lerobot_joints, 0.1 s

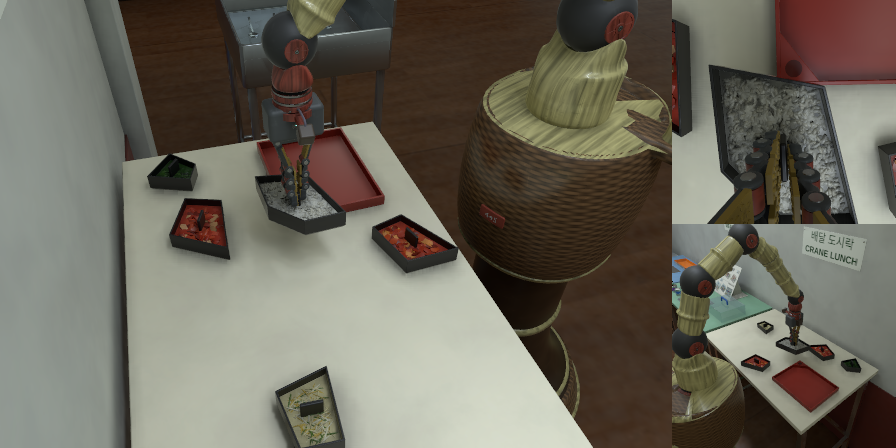R joints 20 19 29 95 1 36 88, 555 -187 130, 1 0 -100, -95 32 -1, 5. Torso joints 301. Base. Camera 983 460 745, -47 -58 -67, -78 62 0
{"j1.pos": 20.0, "j2.pos": 18.7, "j3.pos": 28.7, "j4.pos": 95.2, "j5.pos": 1.0, "j6.pos": 36.4, "j7.pos": 87.8, "grip.pos": 4, "t1.pos": 300.5, "forward.pos": 0.0, "left.pos": 0.0, "turn_left.pos": 0.0}

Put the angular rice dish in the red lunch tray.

{"j1.pos": 25.9, "j2.pos": 17.1, "j3.pos": 29.7, "j4.pos": 97.5, "j5.pos": -0.3, "j6.pos": 35.6, "j7.pos": 83.3, "grip.pos": 0, "t1.pos": 300.6, "forward.pos": 0.1, "left.pos": -0.3, "turn_left.pos": 0.0}
